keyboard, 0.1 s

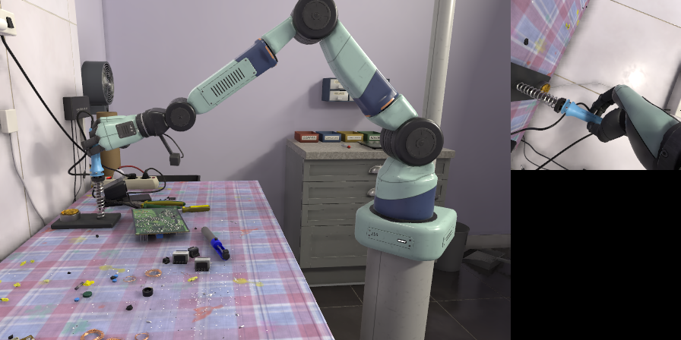R -397 149 892, -78 35 52, -54 3 -84, 13, tips 15 30 124, 23 59 125, 5 58 125, -10 43 56, -22 42 51. Camera 347, 0 22 98, 100 -1 0

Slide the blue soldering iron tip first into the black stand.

> x13
